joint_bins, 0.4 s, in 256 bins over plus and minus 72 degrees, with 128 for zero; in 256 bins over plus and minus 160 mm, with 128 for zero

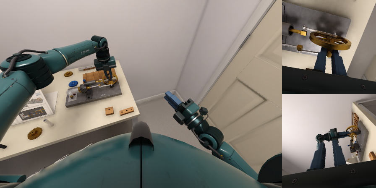R joints -21 34 -17 132 -139 4 -109, 396 -115 201, 81 58 7, 8 1 -100, 17. L joints 81 19 -91 45 -93 81 44, 623 200 113, 1 0 -100, 31 -95 0, 13. Torso joints 457. Base. Head 0 50. Camera 106 0 560, 64 0 -77, 0 -100 0

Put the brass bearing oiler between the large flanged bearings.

128 128 128 128 128 128 128 41 129 129 128 130 128 129 129 1 129 128 128 128 128 128
